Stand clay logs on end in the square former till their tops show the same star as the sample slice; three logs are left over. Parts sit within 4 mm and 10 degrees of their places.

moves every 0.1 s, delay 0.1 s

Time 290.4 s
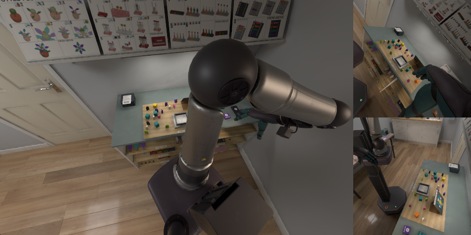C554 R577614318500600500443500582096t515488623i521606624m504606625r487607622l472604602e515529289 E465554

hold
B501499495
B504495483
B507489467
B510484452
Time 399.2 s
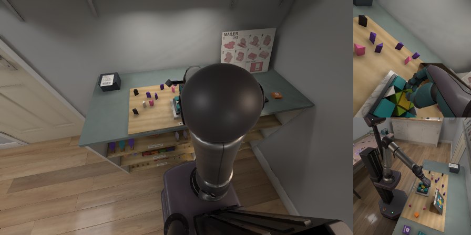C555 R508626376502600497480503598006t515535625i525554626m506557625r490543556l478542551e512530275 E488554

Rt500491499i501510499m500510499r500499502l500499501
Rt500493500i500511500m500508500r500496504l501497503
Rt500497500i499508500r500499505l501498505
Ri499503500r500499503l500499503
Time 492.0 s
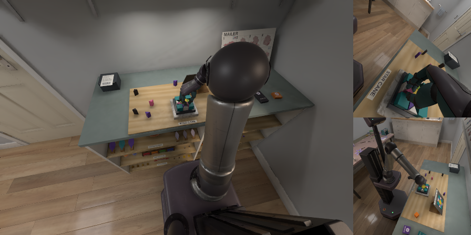C555 R514626363502600500401501483004t514536624i523555625m506555625r490543556l478542551e525533296 E488554

hold
hold
Rt500507498i499495498m500496498
Rt500502499i500498499m500499499
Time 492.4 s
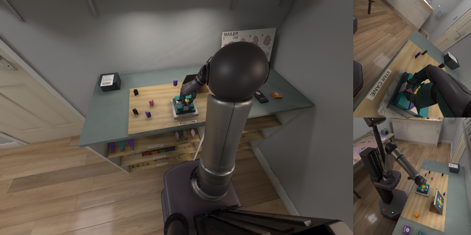C555 R514627363501600499401501484005t514536624i523555625m506555625r490543556l478542551e525533296 E488554

Rt500499500i500501500m500501500
Rt500497500i500504500m500503500
Rt500495500i500505500m500505500
Rt500492500i500511500m500511500r500498504l500499504
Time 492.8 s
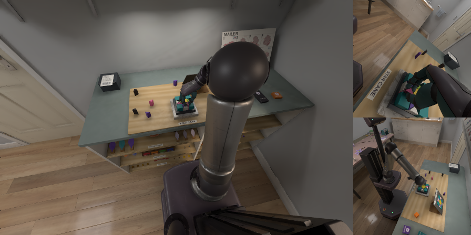C555 R514627363501600499401501484010t514533624i523558625m506557625r490543556l478542551e525533296 E488554

Rt501495500i500508500m500508500l500499503
Rr500498506l501498505
R499499499l500500503
R494495498500497500500r500500504l500500503
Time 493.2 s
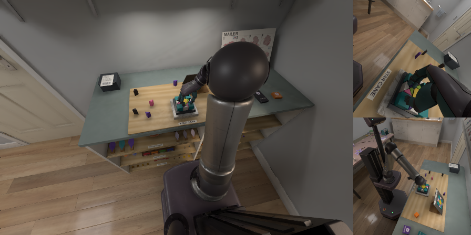C555 R514626363501600499401501484024t515527624i524566625m506566625r490541561l478540555e525533296 E488554

R484492497500493500500r500500502l500500502
R467492494500483500500r500500502
R450494492500472500500r500500502l500500501
R441496490500463500500l501500501e481507514
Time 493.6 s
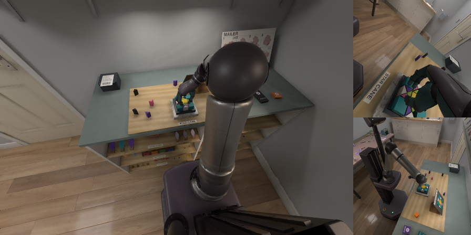C555 R507625362501600500404501472025t515527624i524566625m506566625r490541565l478540558e523533296 E488554

R439498490500458501500e478510518
R441499489500456501500e476513521
R443500490500455501500l500499501e475514522
R443501490500455501500
